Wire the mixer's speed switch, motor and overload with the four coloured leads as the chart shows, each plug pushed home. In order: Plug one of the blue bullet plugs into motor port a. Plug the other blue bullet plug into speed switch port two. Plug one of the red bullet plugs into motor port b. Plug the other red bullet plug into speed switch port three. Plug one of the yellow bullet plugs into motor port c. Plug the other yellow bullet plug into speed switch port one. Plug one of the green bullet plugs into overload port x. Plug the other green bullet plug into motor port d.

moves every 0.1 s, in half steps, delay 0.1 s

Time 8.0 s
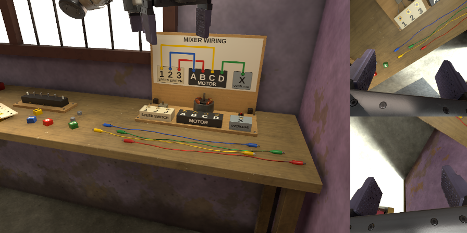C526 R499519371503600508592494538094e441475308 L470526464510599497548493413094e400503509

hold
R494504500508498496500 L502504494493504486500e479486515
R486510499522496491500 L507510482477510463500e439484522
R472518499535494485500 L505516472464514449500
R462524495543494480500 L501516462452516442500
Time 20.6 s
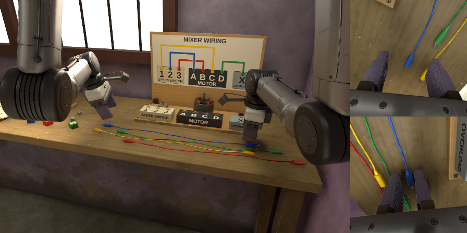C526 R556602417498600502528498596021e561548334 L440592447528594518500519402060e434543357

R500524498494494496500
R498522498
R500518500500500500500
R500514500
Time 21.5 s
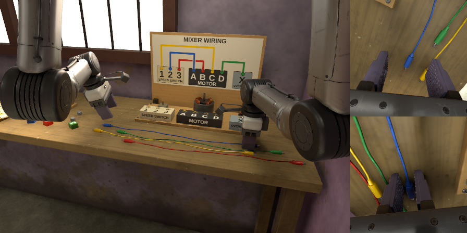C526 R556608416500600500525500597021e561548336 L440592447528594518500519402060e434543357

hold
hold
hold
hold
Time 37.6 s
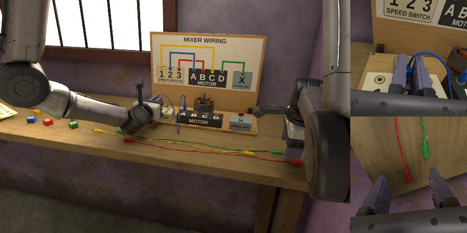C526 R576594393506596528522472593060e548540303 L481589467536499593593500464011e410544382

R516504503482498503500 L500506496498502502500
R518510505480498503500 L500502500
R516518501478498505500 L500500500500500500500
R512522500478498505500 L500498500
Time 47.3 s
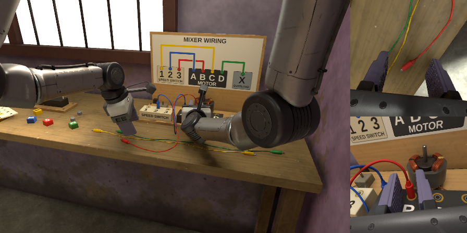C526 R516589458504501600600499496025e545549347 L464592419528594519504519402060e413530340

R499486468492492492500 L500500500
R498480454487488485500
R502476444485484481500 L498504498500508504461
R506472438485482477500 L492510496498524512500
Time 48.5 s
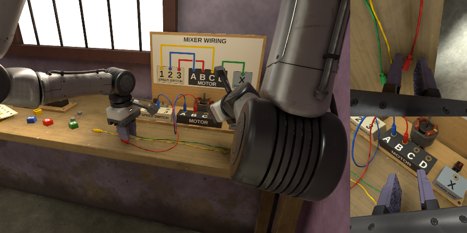C526 R531580421474556579581468549037e529539306 L460602418504600501447503416021e404536360

R556518446457478476500 L500522500498516508500
R556524450459478476500 L500518500
R554530454461478477500 L500516500
R548536460463478477500 L500514500500500500500
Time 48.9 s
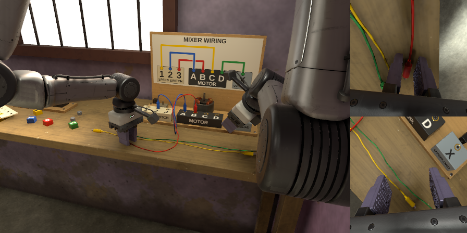C526 R544585410475581553566474571061e538541305 L460606418500600500440500420021e404538362

R535536471465478477500 L500510500
R521534483471480481500 L500506500
R508524490480486487500 L500504500500500500480
R504512494490492494500
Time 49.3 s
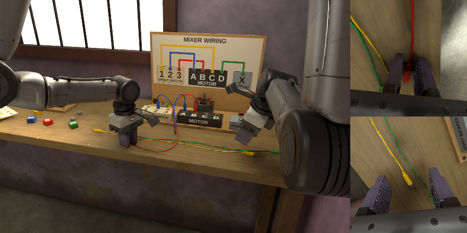C526 R549592405482593532551482584061e545543310 L460607418500600500440500420020e405538362

hold
hold
hold
L498504498
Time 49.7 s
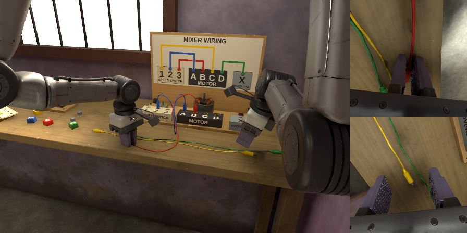C526 R549592405482594530550482585061e546543310 L460607418500600500440500420011e405538363

hold
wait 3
L500486500504492492500
L506466504511482480500
R498500500 L516444513519474467500e482474455
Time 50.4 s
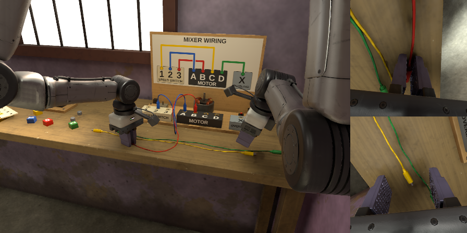C526 R549592405482594530550482585061e546543310 L460605418505600502444505417010e403536359

L523430523526466459500e484468447
L531424533530464453500
L537428539530466449500
L542434548528470447500
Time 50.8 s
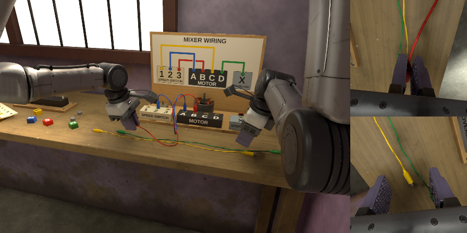C526 R549592405482594530550482585061e545543310 L466590424532591526472535411010e402530348

L544438554528472447500
L544444558524472445500
L546452560522474441500
L548460566518476441500
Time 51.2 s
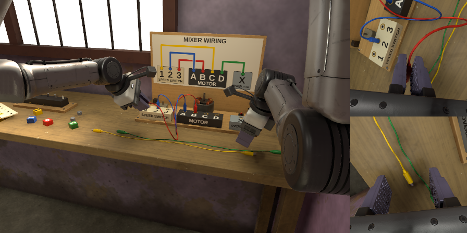C526 R549592405482594530550482585061e545543310 L476577436557565551510555417010e405530347

L547466570514474440500
L547478572510472440500
L545494572504470440500
L538512567500466442500
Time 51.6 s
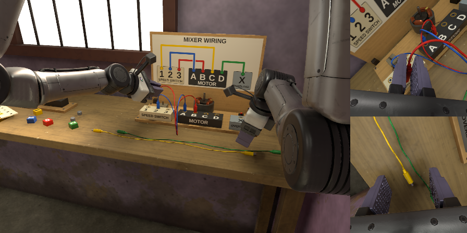C526 R549592405482594530550482585061e545543310 L486571451566531568551549429010e408537358

L528526559496464446500
L518536543492464452500e543526542
L509542528491466460500
L505540514495470468500
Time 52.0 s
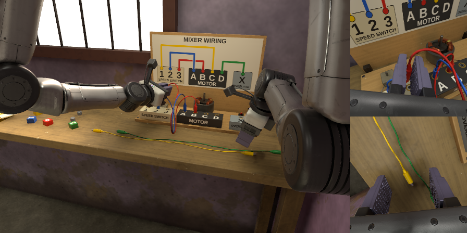C526 R549592405482594530550482585061e545543310 L491577463554510584582520446010e416543369

L500534508497474472500
L496526504501480478500
L496518502503486484500
L498510500502492492500
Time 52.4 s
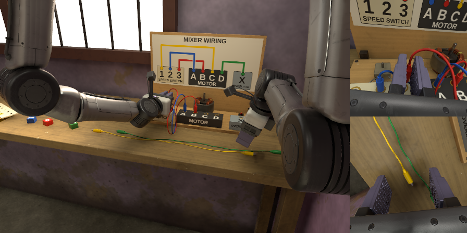C526 R549592405482594530550482585061e545543310 L491584464539501592592502461010e421545372

hold
hold
hold
hold
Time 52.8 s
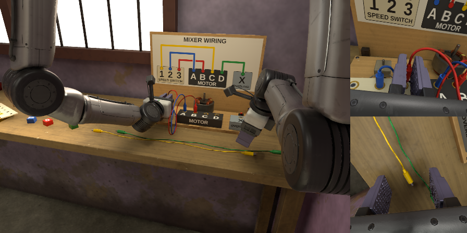C526 R549592405482594530550482585061e545543310 L491585464537500593593500463010e422546372

L502490498
L504478496
L508468496
L512464500
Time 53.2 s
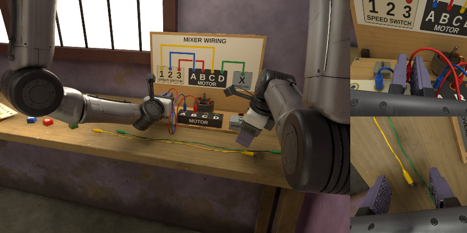C526 R549592405482594530550482585061e545543310 L492582464537500593593500463010e422545369

L514470505
L514484511
L507506514
L505524514
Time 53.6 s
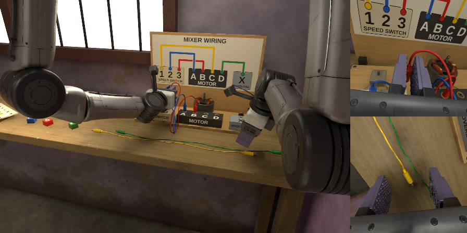C526 R549592405482594530550482585061e545543310 L494577465537500593593500463010e425545369

L502534508
L498538502
L498532498
L498522496
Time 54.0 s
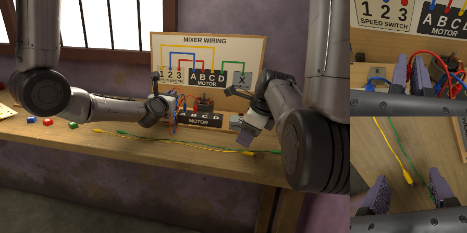C526 R549592405482594530550482585061e545543310 L495584466537500593593500463010e425546374

L498514488
L497506482
L493502478
L493500478
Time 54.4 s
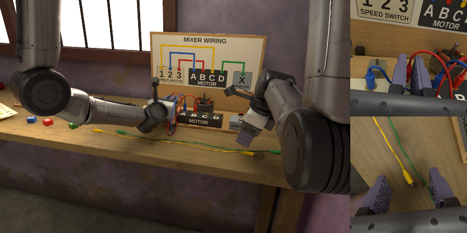C526 R549592405482594530550482585061e545543310 L494587464537500593593500463010e424546373

L493500480
L493498482
L492494494
L494490508
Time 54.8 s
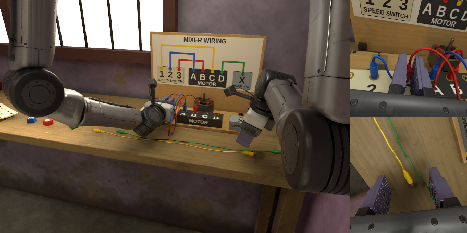C526 R549592405482594530550482585061e545543310 L492586459537500593593500463010e422545370

L495488520
L497490524
L497496518
L498500510
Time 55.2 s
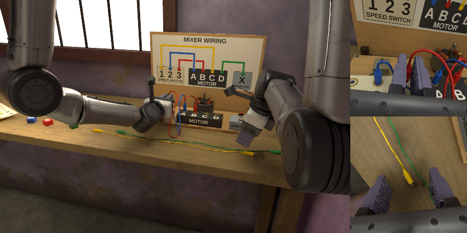C526 R549592405482594530550482585061e545543310 L491584463537500593593500463010e422545372

L498502504
hold
hold
L500506500
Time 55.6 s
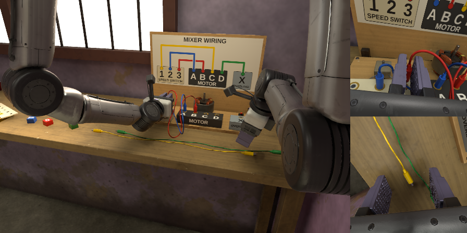C526 R549592405482594530550482585061e545543310 L491585464537500593593500463010e422545372

L500512500
L500514500
L500512500
L500510500
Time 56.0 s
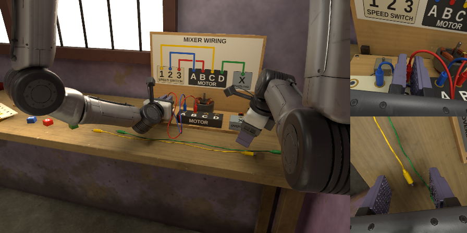C526 R549592405482594530550482585061e545543310 L491587464537500593593500463010e422546374

L500510500
L500510498
hold
hold
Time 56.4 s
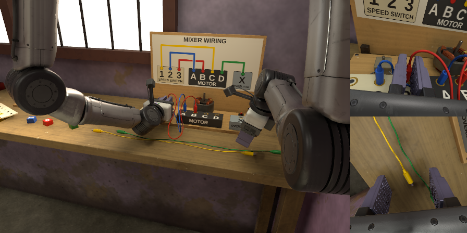C526 R549592405482594530550482585061e545543310 L491588464537499593593500463010e422546375

L500498500
L500488500
L502472500
L506460498
L510458494
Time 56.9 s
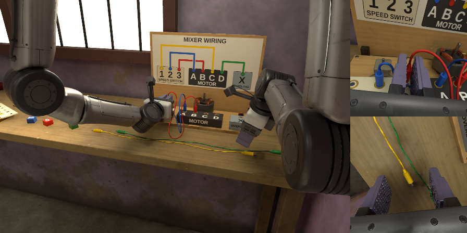C526 R549592405482594530550482585061e545543310 L491584464537500593593500463010e422545371

L511460486
L501476474
L491498466
L487520472
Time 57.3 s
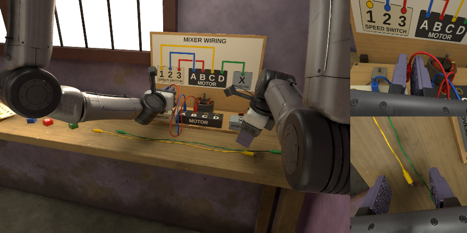C526 R549592405482594530550482585061e545543310 L493577460537500593593500463010e421544365

L487536485
L492536504
L495530516
L501518522
